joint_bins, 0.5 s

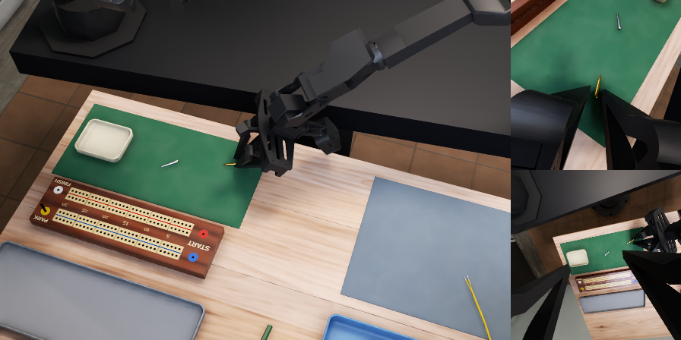R joints 48 -1 79 0 103 51, 289 -213 1116, -3 -2 -100, 4 100 -2, 66. L joints 60 39 74 12 34 159, 350 -80 866, 17 -53 -83, -95 -30 0, 16. Camera 932 112 1754, -53 -15 -83, -24 97 -3

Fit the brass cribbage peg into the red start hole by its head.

128 128 128 128 128 128 255 128 129 128 129 127 128 0
